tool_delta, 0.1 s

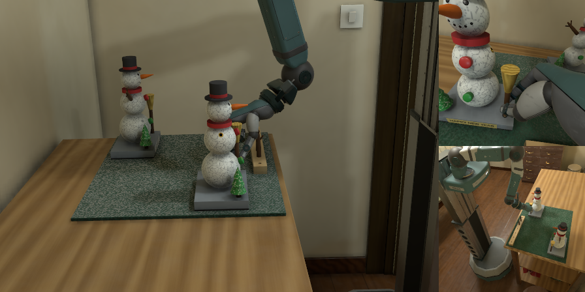R 26 441 1165, -17 82 -54, -97 -3 26, 0, tips 16 36 124, 16 56 126, 6 45 63. Base. Camera 517, -1 34 94, 100 3 0

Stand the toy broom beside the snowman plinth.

R496500506499502499500t501509497i501490497m500500500
